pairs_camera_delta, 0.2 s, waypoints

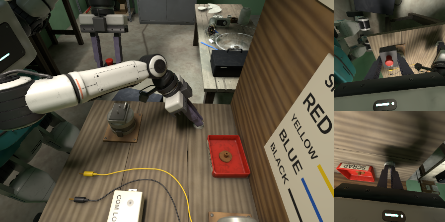R 109 33 640, 57 58 58, 5 -73 68, 11. L -186 -131 611, -1 90 44, 100 4 -5, 50. Base. Camera 516, -1 -68 -73

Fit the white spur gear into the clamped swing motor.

R: position x=-1 y=-12 z=-13 grip=-11 | L: position x=+0 y=+0 z=+0 rotation rx=+0.0 ry=-0.1 rz=+0.1 grip=-10
